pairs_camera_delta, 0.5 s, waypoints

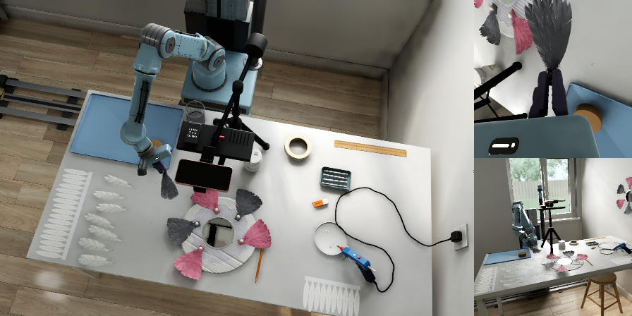R -286 45 1588, 41 69 59, -91 36 21, 7. Base. Camera 1617, 4 -40 -92

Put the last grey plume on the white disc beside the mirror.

position x=+115 y=+154 z=-37 rotation rx=-10.6 ry=-8.4 rz=-7.2 grip=-1 | base forward=+0 left=+0 turn_left=+0.0
